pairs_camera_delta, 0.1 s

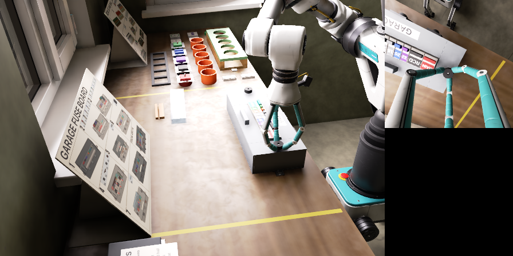R 236 47 953, 6 82 56, 4 56 -83, 19, tips 0 -18 199, 14 6 198, -12 8 198. Base. Camera 666, -6 -83 -56

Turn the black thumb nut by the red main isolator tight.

position x=+1 y=-3 z=-1 rotation rx=+0.0 ry=+0.4 rz=+0.3 grip=+44 thumb thumb_x=+1 thumb_y=+44 thumb_z=-21 index index_x=-52 index_y=-24 index_z=-32 middle middle_x=+39 middle_y=-43 middle_z=-33 | base forward=+0 left=+0 turn_left=+0.0
